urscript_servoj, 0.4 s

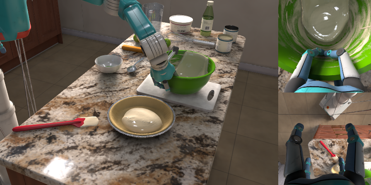R joints 90 16 -64 95 90 -99 6, 352 44 231, 0 0 -100, 0 100 0, 126, tips 0 -73 123, 72 0 123, 0 72 123, -72 0 123. L joints 51 64 -59 56 -119 90 75, 459 636 61, -22 42 -88, 36 88 33, 3, tips 0 7 118, 9 0 122, 0 -9 123, -10 0 122. Torso joints 578. Camera 1230 194 598, -77 33 -54, 38 93 3
servoj([1.5680, 0.2810, -1.1168, 1.6614, 1.5746, -1.7251, 0.1065]) # right
rq_move(0) # right
set_thumb([0.000, -0.073, 0.123]) # right
set_index([0.072, 0.000, 0.123]) # right
set_middle([0.000, 0.072, 0.123]) # right
set_ring([-0.072, 0.000, 0.123]) # right
servoj([0.8933, 1.1144, -1.0230, 0.9785, -2.0758, 1.5750, 1.3105]) # left
rq_move(250) # left
set_thumb([0.000, 0.007, 0.118]) # left
set_index([0.009, 0.000, 0.122]) # left
set_middle([0.000, -0.009, 0.123]) # left
set_ring([-0.010, 0.000, 0.122]) # left
set_torso([0.578])

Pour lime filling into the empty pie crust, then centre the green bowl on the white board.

servoj([0.8931, 1.1137, -1.0249, 0.9809, -2.0796, 1.5760, 1.3163]) # left
rq_move(181) # left
set_thumb([0.000, 0.031, 0.122]) # left
set_index([0.031, 0.000, 0.122]) # left
set_middle([0.000, -0.032, 0.122]) # left
set_ring([-0.031, 0.000, 0.122]) # left
